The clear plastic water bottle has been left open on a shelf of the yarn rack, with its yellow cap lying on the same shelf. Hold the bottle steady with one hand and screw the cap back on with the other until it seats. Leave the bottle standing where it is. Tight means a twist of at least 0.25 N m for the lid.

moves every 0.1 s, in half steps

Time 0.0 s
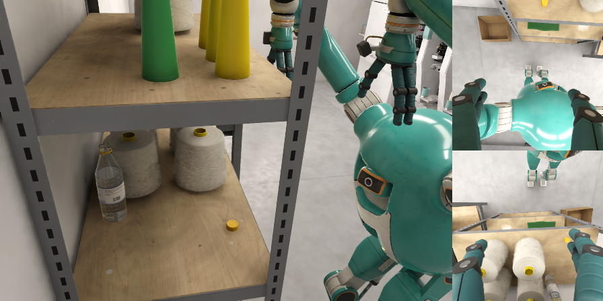C529 R539572488500600500520500402126t500425646i512574647m488574647e569546549 L584563423500600500479500598126t500575645i512426647m488426647e613541365

hold
R505504496500496500500
R510510487501492503500
R517516480501488505500
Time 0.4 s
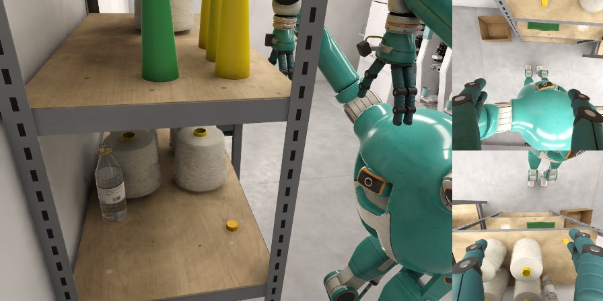C529 R540573487499600501523501403126t500425646i512574647m488574647e569546549 L584563423500600500479500598126t500575645i512426647m488426647e613541365

R523520474501484505500
R523518477500484504500
R517514482500488504500
R510508492501492503500
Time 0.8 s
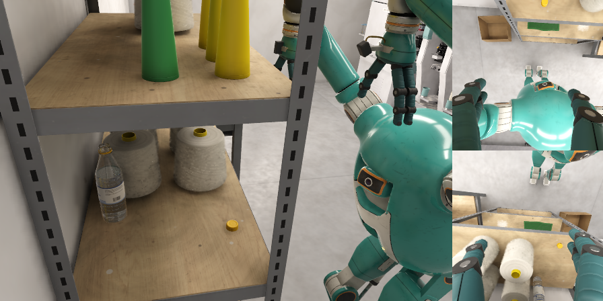C529 R544577482495600501533503406126t500425646i512574647m488574647e569546549 L584563423500600500479500598126t500575645i512426647m488426647e613541365

R505504496
hold
R500500500
hold
R497508501e484518500 L496510500501500498500
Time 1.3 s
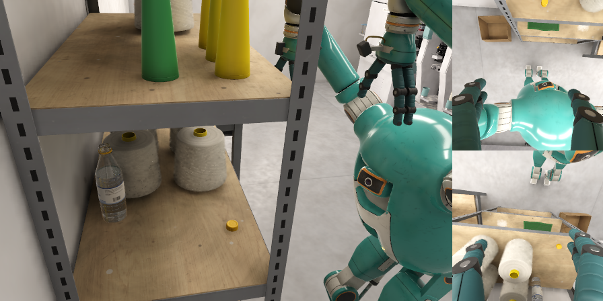C529 R545577482495600501534503406126t500425646i512574647m488574647e569545549 L584563423500600500479500598126t500575645i512426647m488426647e613541365

R494526499499500497500e459552499 L485534498500500496500e481530496
R494544499e443580494 L473560495502500492500e467554492
R497544501e445588491 L468568495502500489500e465564493
R502532501e461572491 L475558495502500492500e470556496
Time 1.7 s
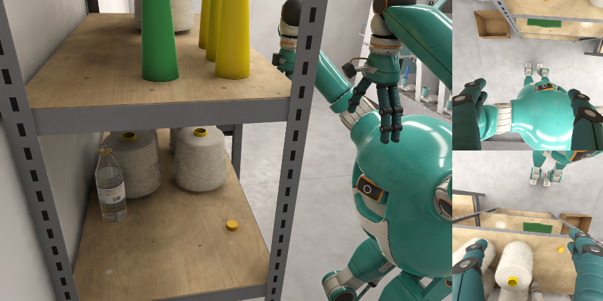C529 R543585482497600501534502406126t500425646i512574647m488574647e559560548 L579574422505600501479500598126t500575645i512426647m488426647e607551364

R508514502501500503500e482538494 L489536498500500496500e482536499
R509500501
R504496500
R500500500500500500500 L498500499
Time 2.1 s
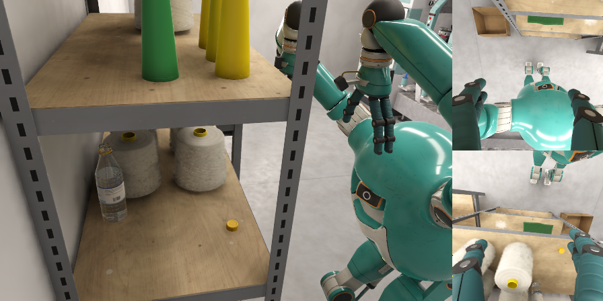C529 R545587482495600501534503406126t500425646i512574647m488574647e557565547 L578578422507600501479500598126t500575645i512426647m488426647e605556364

hold
hold
E500532
hold
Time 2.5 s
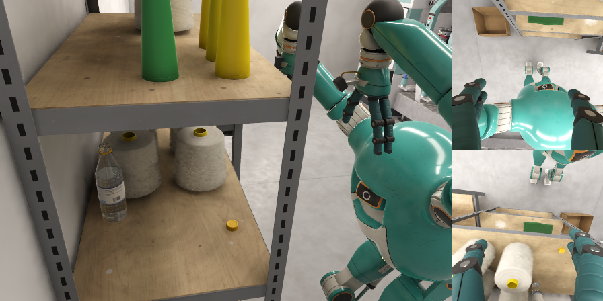C529 R545587482495600501534503406126t500425646i512574647m488574647e557565547 L578578421507600501479500598126t500575645i512426647m488426647e605556363

hold
hold
hold
hold
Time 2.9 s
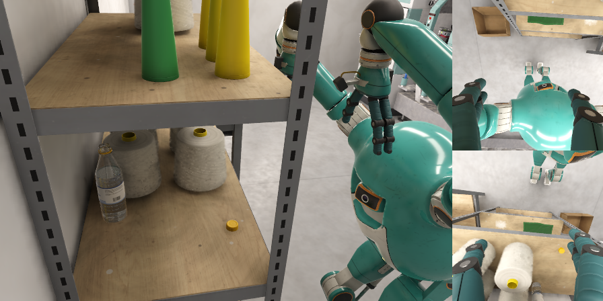C529 R545587482495600501534503406126t500425646i512574647m488574647e557565547 L578578421507600501479500598126t500575645i512426647m488426647e605556363

R492512493501490503500t500507500i500493500m500493500 L497502501504502500500t500492500i500508500m500508500
R484524484503478507500t500512500i500488500m500488500 L495506501508502502500t500488500i500512500m500512500e493514489
R479538473506464510500t500511500i500489500m500489500 L492508502511502504500t500489500i500511500m500511500
R473548468506452513500t500509499i500490499m500490499 L489510503513504505500t500491500i500511500m500511500e491520480
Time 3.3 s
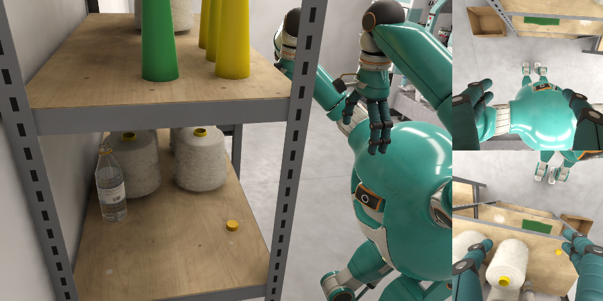C529 R542592479491600502548506412109t500436646i512562647m488562647e555567545 L577579422506600506481495598110t500564646i512437647m488437647e604558361

R468554464508446514500t500507500i500489500m500489500 L489510503514506508500t500493500i500511500m500511500e493524477
R466556463511444513500t500506500i500489500m500489500 L486512503515506509500t500494500i500510500m500510500e494526475
R467556462513444513500t500506500i500488500m500488500 L486512503516504507500t500494500i500504500m500504500e495526476
R469552463516444512500t500506500i500489500m500489500e484510472 L486510503516504507500t500494500i500503500m500503500e497524477
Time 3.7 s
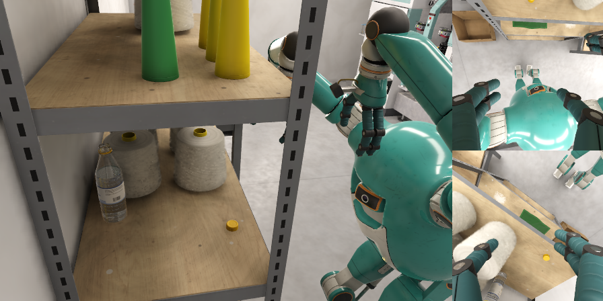C529 R534603471480598504577518439088t500444646i512549647m488549647e549571540 L574581423500599517485483597090t500556646i512448647m488448647e602563357

R469552465521444512500t500507500i500489500m500489500e491500469 L488510505516506507500t500496501i500507500m500507500
R469548470523446512500t500508500i500488500m500488500e488504465 L488510505515506509500t500501500i500502500m500502500
R469548470527448509500t500509500i500488500m500488500e484512460 L486510503514504508500t500498500i500502500m500502500
R466548471529448510500t500509500i500495500m500495500 L486510503515504506500t500483499i500511500m500511500
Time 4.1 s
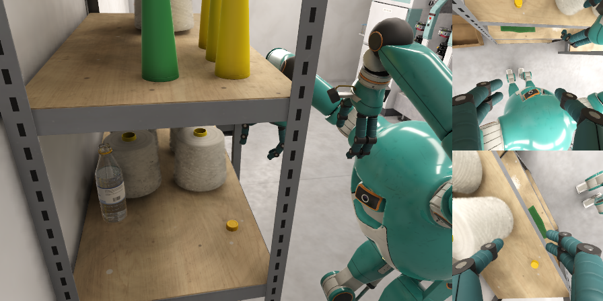C529 R527614464470595511592532479065t500453646i512535647m488535647e546573532 L571584424495596528490472595084t500553646i512452647m488452647e603567352

R466544471529448510500t500509500i500496500m500496500 L488510505515506506500t500498499i500498500m500498500
R469542470530450508500t500511500e492506458 L488510505514506508500
R471542471532450509500t500503499i500495499m500495499e501494459 L486510503514504508500
R471542471533450510500t500514497i500487497m500487497e498500460 L487510502515504509500
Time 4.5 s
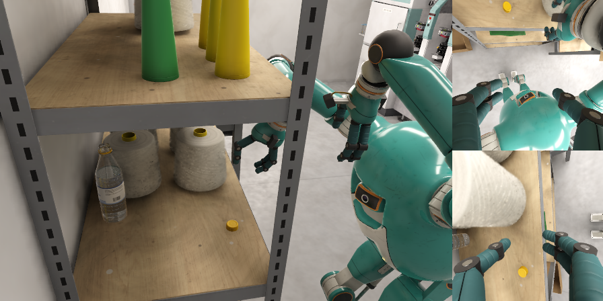C529 R520623458458589518590538522050t500464646i512531647m488531647e544574523 L568586425491592538496462592082t500550645i512451647m488451647e604571348

R471540471533450510500t500503500i500498500m500498500e494510459 L486510503515504509500
R471538471532452509500t500514498i500493499m500493499 L486508503514504508500
R475536471531452511500t500498501i500506501m500506501 L486508503512504507500
R480532472531452514500t500496501 L488508505514504508500
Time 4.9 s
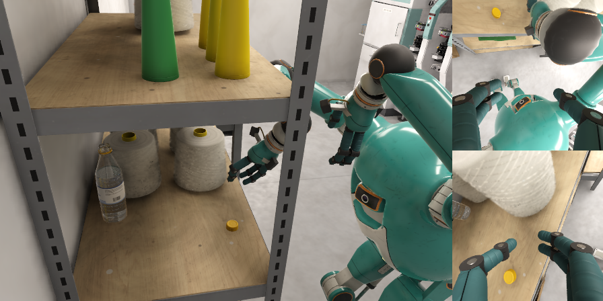C529 R514631452444580521572534561033t500474644i512525646m488525646e543577515 L565588426487587548501452588083t500551645i512450647m488450647e606575344

R485528470531450514500 L488510505514506508500
R492524470530450516500 L488508505513504510500
R500518472528450516500t500499500 L487508506511504509500
R506512471526450515500 L488508505512504507500
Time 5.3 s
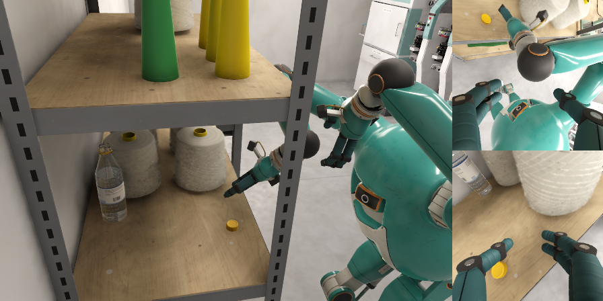C529 R511636446429569515540523589045t500468646i512530646m488530646e543578510 L562589427483581556508444583083t500551645i512450647m488450647e608579341

R510508471526448515500 L488508505512504507500
R516506470525448517500 L486510503511504509500
R522504471524450519500 L485508505511504509500
R525502470523450520500 L487508506511504509500
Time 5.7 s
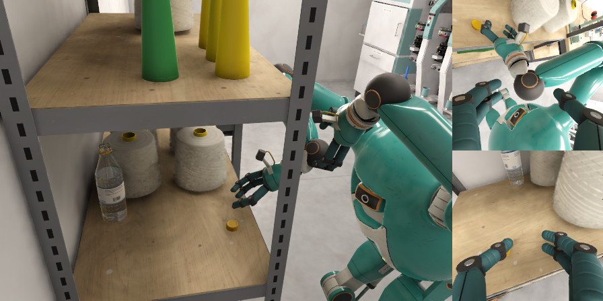C529 R514637439418558498502507600046t500468646i512530646m488530646e544577508 L559591429480575563514438577083t500551645i512450647m488450647e610582339

R526500469524450521500 L488508505511504509500
R527502470524450521500 L488508505511502509500
R525502473521456519500 L489508503512502507500
R522500478516464516500 L491506504509502505500
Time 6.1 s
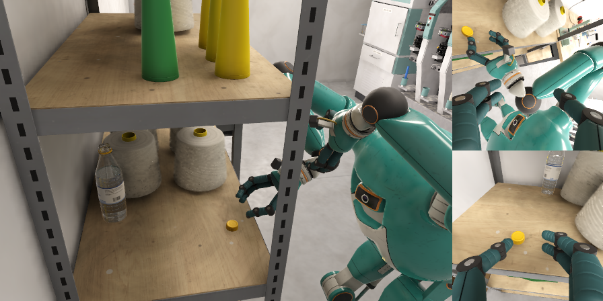C529 R519637432415547477467487594046t500468646i512530646m488530646e545576508 L557593430477568570520433572083t500551645i512450647m488450647e612585337

R516500484512474514500 L492504502506502506500
R511500490508482510500 L495502501
R506500494 L497502501502500501500
hold
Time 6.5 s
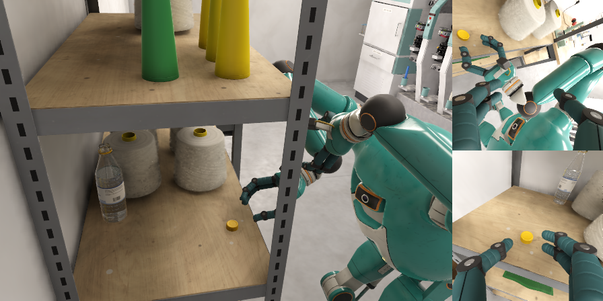C529 R522637429415542467456478587046t500468646i512530646m488530646e545575508 L555593430476565572522432570083t500551645i512450647m488450647e612586336

R500500500500500500500 L500500500
hold
R500502500t500501500
R492506498500498500500
R482510494
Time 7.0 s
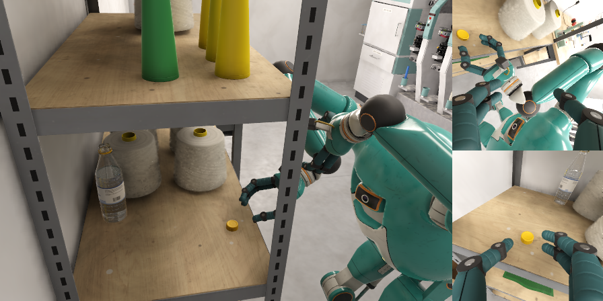C529 R521638429416542467455478586045t500468646i512530646m488530646e545575508 L555593430476565572522432570083t500551645i512450647m488450647e612586336

R473514491500496500500
R469518486500496500500e492512502
R466520487500496500500e493512500
R468522488500496500500
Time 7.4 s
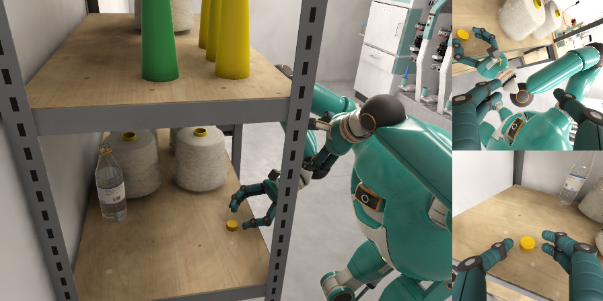C529 R514642426417542465452478585045t500469646i512530646m488530646e543578508 L555593430476565572522432570083t500551645i512450647m488450647e612586336

R476522490500496500500
R484522493t500504500i500496500m500496500
R490518497t500512500i500489500m500489500
R495512497t500512500i500489500m500489500
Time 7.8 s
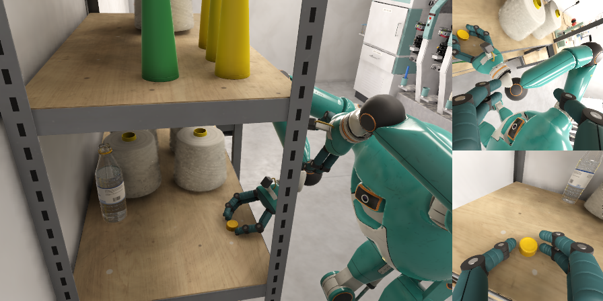C529 R511646424417542463451478584031t500476646i512524646m488524646e541582508 L555593430476565572522432570083t500551645i512450647m488450647e612586336

R498506499t500508500i500489500m500489500
R500506500t500504498i500498499m500497499
Rt500509496i500496498m500493497
R499506502t500515494i500493497m500488496
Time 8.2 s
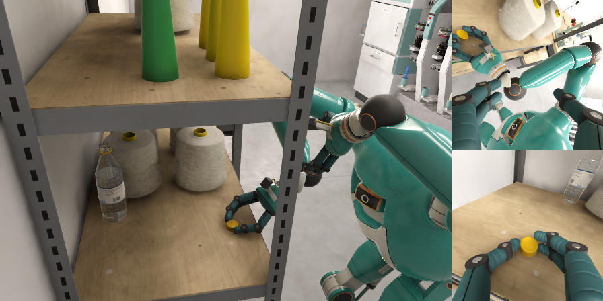C529 R511646424417542463451478584022t500481644i512517645m488523646e541583507 L555593430476565572522432570083t500551645i512450647m488450647e612586336

Ri500492497m500486495
R501506503t500514495i500493498m500484495
Rm500483495
Ri500497499
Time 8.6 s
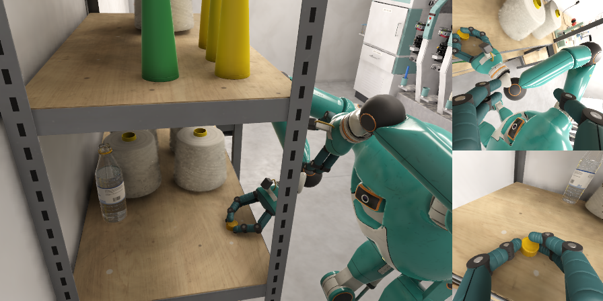C529 R511646424417542463451478584017t500483644i512509643m488523647e541583507 L555593430476565572522432570083t500551645i512450647m488450647e612586336

Ri500498500m500484495
R498504503
R498500503499498497500
R498492503
R499482502500496500500m500480494
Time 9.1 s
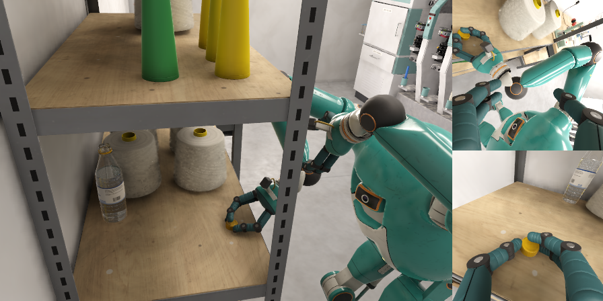C529 R511646425418542462450478584016t500483644i512508643m488524647e541582509 L555593430476565572522432570083t500551645i512450647m488450647e612586336

R503474499t500508498i500503501m500484495
R502468501500494500500t500503500i500507503m500487497
R500466500500494500500i500506502
R499470502500494500500m500488497e509478520
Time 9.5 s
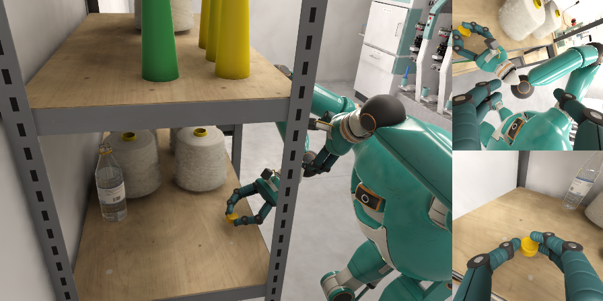C529 R511640424419542459447478582020t500481646i512513645m488522647e542579512 L555593430476565572522432570083t500551645i512450647m488450647e612586336

R500476500500496500500t500507498m500489497e508482514
R500486500e504490509
R500496500500498500500e501500503
Re501500503
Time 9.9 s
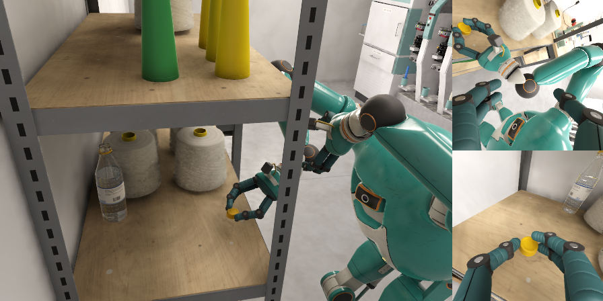C529 R511636424420542457445478581021t500480646i512514645m488522647e543576515 L555593430476565572522432570083t500551645i512450647m488450647e612586336

hold
hold
R485496502501500498500 L492504505508500507500
R466490506501498494500 L480510509515502514500
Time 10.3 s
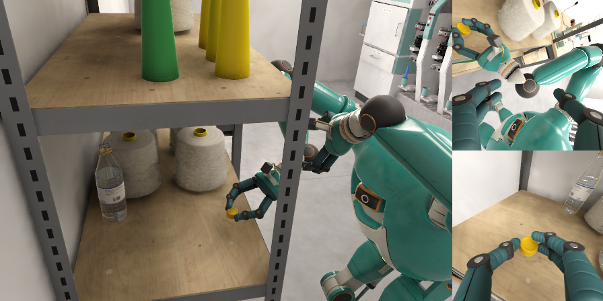C529 R510636425420543457445478580021t500480646i512514645m488522647e543576515 L555593431475563573523431568083t500551645i512450647m488450647e612587336

R448480509501496491500 L467518513521502519500e514518488
R436472511502494489500 L456522516527502525500
R425468513502492489500e506490541 L448526520530498532500
R422466514501492491500 L443528522531492535500
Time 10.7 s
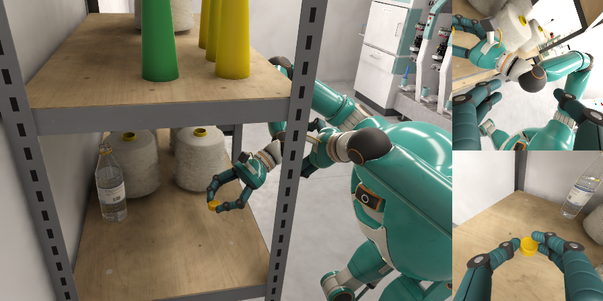C529 R497631427426549455440481578021t500480646i512514645m488522647e544575524 L546598435466544583537425555083t500551645i512450647m488450647e614592333

R425464513500492493500 L440526523531486535500
R433464511499494495500 L441526521527484532500
R449472507499496497500 L451520515521484527500
R465480505 L464514509517486519500
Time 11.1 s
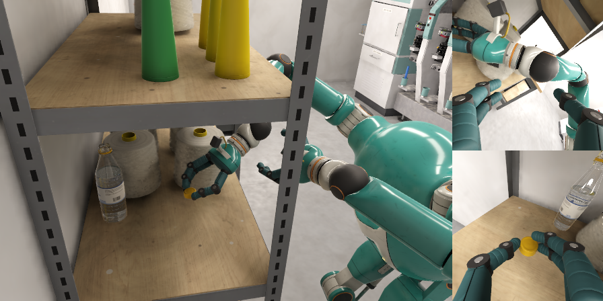C529 R483624429430552451436484575021t500480646i512514645m488522647e545575527 L533603439450518585550426545083t500551645i512450647m488450647e610598333

R474486505 L473508507512488514500
R475486504500498500500 L473510510511488513500
R469482505 L467512508511486516500
R465478505e502494492 L459514503510482518500e470462527
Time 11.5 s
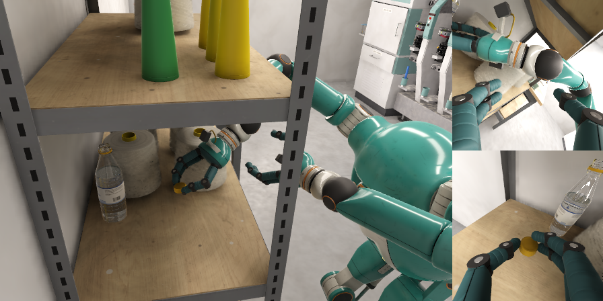C529 R477620430431552450435484574021t500480646i512514645m488522647e544575527 L527604441442504581555428543083t500551645i512450647m488450647e607590336

R460476504 L451520501508476518500e458478528
R454468503500498500500 L434524501500468519500e442474542
R446464505502498501500 L420530501492462518500e431470557
R443460506502498504500 L416530501484458516500e431462569
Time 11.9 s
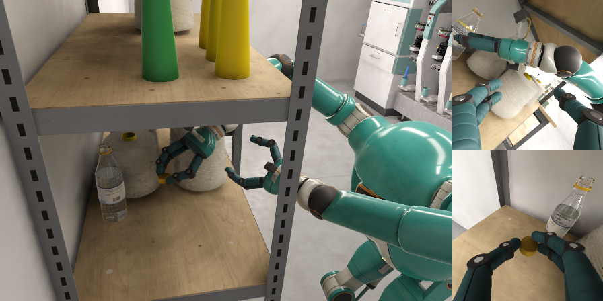C529 R467613431431553450434484574021t500480646i512514645m488522647e544575525 L513608441426494567555436554083t500551645i512450647m488450647e595584345

R446462505 L418528498478458513500
R450462503501500505500 L423524496474460508500
R451464504501500505500 L426524496473460507500
R453466505501498505500 L428522497471462506500e451480575
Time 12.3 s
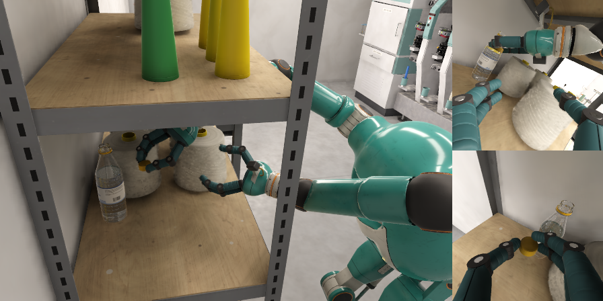C529 R456606431430552450434481573021t500480646i512514645m488522647e542578520 L496614439410497543539452578083t500551645i512450647m488450647e583577361

R453466505501498505500 L428522497470464503500e453490575
R453468505500500507500 L429522495471464502500e455496576
R454466503500500507500 L429524495468464502500e454508573
R453464505499500509500 L426526496468464502500e454516577
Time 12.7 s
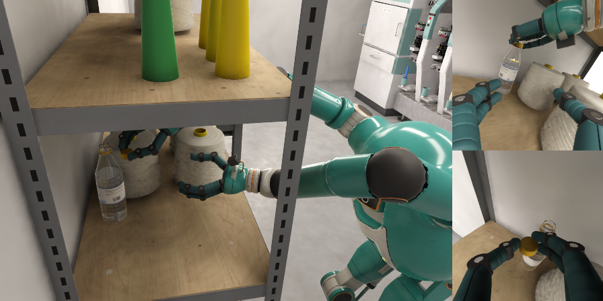C529 R446598432429549450434478572021t500480646i512514645m488522647e541582513 L480619438402501518517473595083t500551645i512450647m488450647e573577377

R453464505499500509500 L424526495468466502500
R456466507498500511500 L429524498471470502500
R464470506498500511500 L436524499476476502500
R473480507 L451518501482482503500
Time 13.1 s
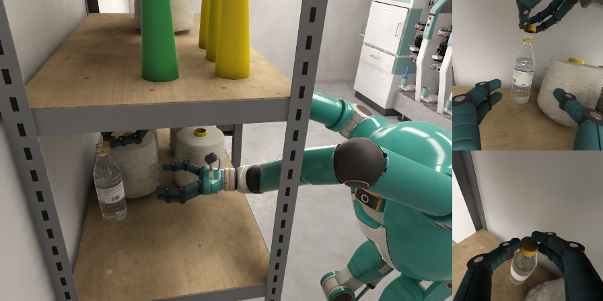C529 R437591433426544449435475572021t500480646i512514645m488522647e540587503 L464624436400501496496494600083t500551645i512450647m488450647e565582394

R483490506500502504500 L468512502487488502500
R492494502 L485506502
R497496501499500502500
L500498500500500500500
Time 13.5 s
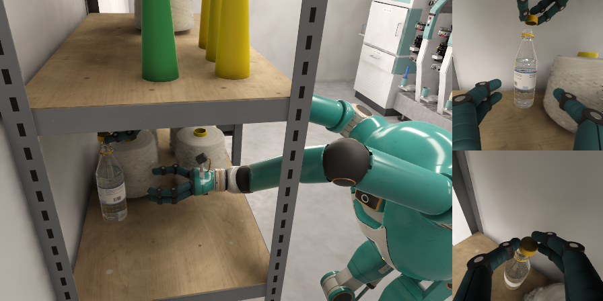C529 R435590434425542449436474572021t500480646i512514645m488522647e541589498 L460625436400500490490499600083t500551645i512450647m488450647e563585399

hold
L500500500
hold
hold
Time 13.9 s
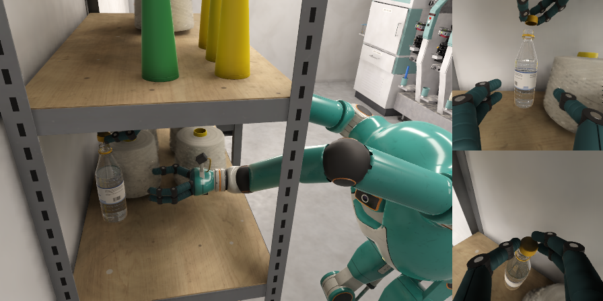C529 R435590434425542449436474572021t500480646i512514645m488522647e541589498 L460625436400500490490499600083t500551645i512450647m488450647e563584399

hold
hold
hold
L482500494500502500500t500499500
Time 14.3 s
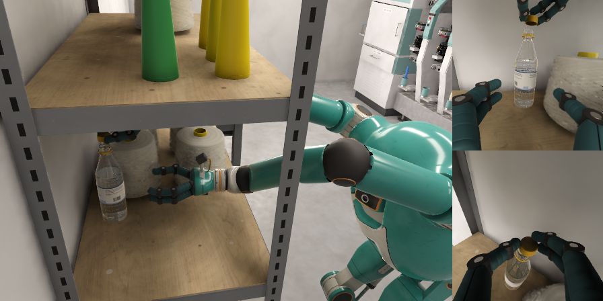C529 R435590434425542449436474572021t500480646i512514645m488522647e541589498 L460625436400500490490499600083t500551645i512450647m488450647e563584399

L465500488500506500500t500494500i500503500m500503500
L446500484500508500500t500497500
L434500482500510500500t500496500
L427500487500508500500t500490500i500508500m500508500
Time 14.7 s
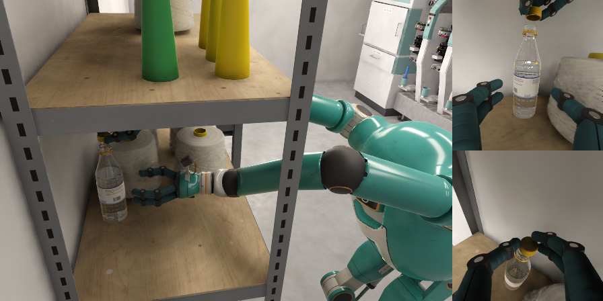C529 R435590434425542449436474572021t500480646i512514645m488522647e541589499 L449625433400500496496500600077t500547645i512453647m488453647e561589398

L427500489500508500500t500500501i500501500m500501500
L438500495500506500500t500494500i500507500m500507500
L450502498500504500500t500497500i500504500m500504500
L467502501t500489500i500512500m500512500
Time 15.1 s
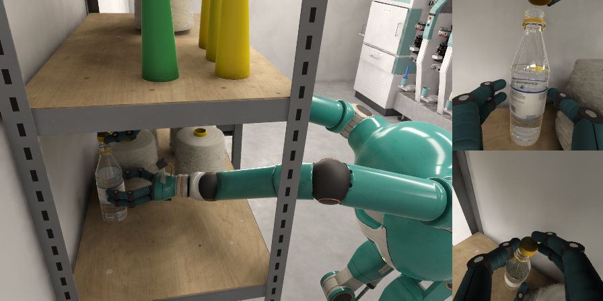C529 R435590434425542449436474572021t500480646i512514645m488522647e541589498 L436625432400500500500500600064t500540646i512459647m488459647e558599403

L479500499500502500500t500489500i500512500m500512500
Lt500500499i500500499m500500499
Lt500493498i500503499m500503499
Lt500486497i500508498m500508498
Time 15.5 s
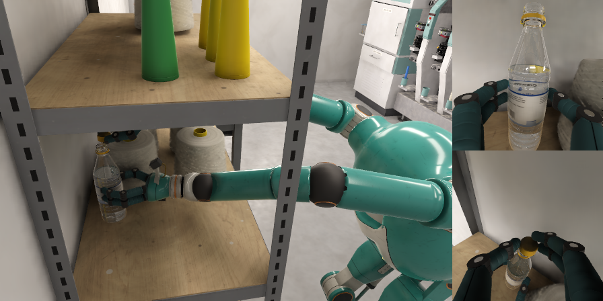C529 R435590434425542449436474572021t500480646i512514645m488522647e541589498 L433625432400500501501500600058t500538645i512463647m488463647e557602404

L497500501t500482496i500512498m500513498
Li500512498
Lt500482496i500515498m500515498
Lm500515498
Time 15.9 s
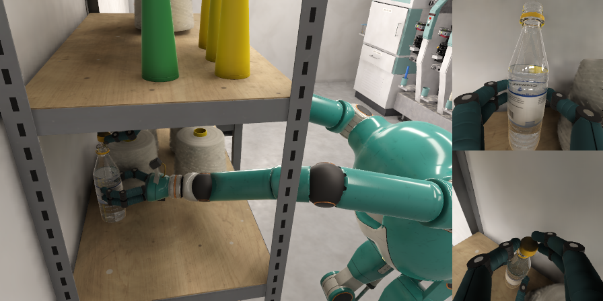C529 R435590434425542449436474572021t500480646i512514645m488522647e541589498 L433625432400500501501500600053t500535645i512465646m488464646e557602404

hold
L500502500
hold
L500504500
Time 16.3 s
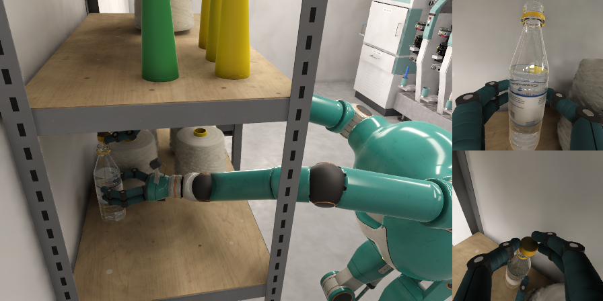C529 R435590434425542449436474572021t500480646i512514645m488522647e541589498 L433625432400500501501500600052t500534645i512466646m488466646e557602404

hold
hold
R499506497
R496510495497500501500
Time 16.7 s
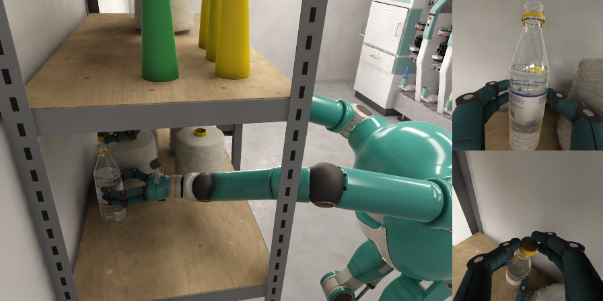C529 R435590434425542449436474572021t500480646i512514645m488522647e541589499 L433625432400500501501500600051t500535645i512466646m488466646e557602404

R494514494495500501500
R494516494
R496518495497500501500
R498516496 L499504497
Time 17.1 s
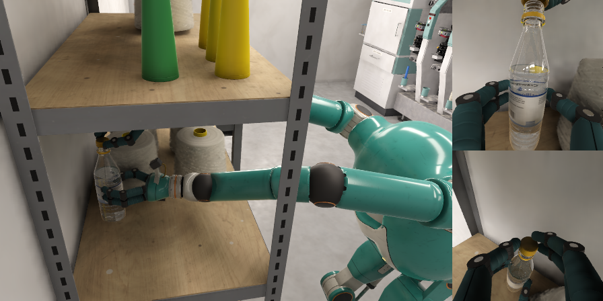C529 R434593433425540447436475573021t500480646i512514645m488522647e540590500 L433625432400500501501500600051t500535645i512466646m488466646e557602405

R498514499
R500512500
R501510498500510500500
R500506496501520498500
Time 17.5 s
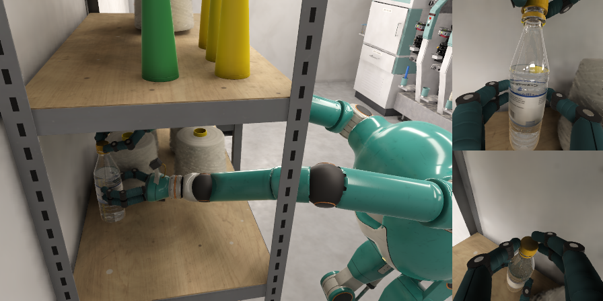C529 R434595433423539449438475575020t500481646i512514645m488522647e539590503 L433625432400500501501500600051t500535645i512466646m488466646e557602404

R501506494501532498500i500499500m500487496
R500508493501540498500t500509497i500497499m500486495
R499506495501536498500t500511496i500496499m500484495
R500506496499528497500t500513495i500496498m500483494
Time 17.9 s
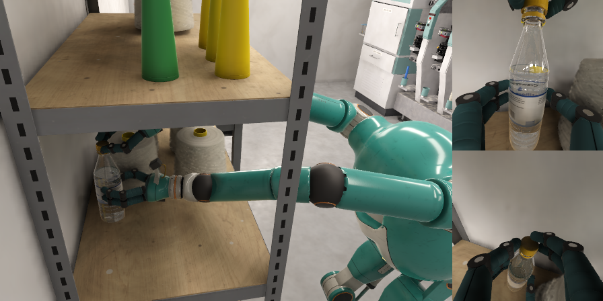C529 R434595432413540470458475587019t500481646i512512644m488523647e543588494 L433625432400500501501500600051t500534645i512466646m488466647e557603404

R499506497498518499500t500514494i500496498m500482493
R500506500500508500500i500496499m500481493
Rt500514495i500497499m500479493
hold
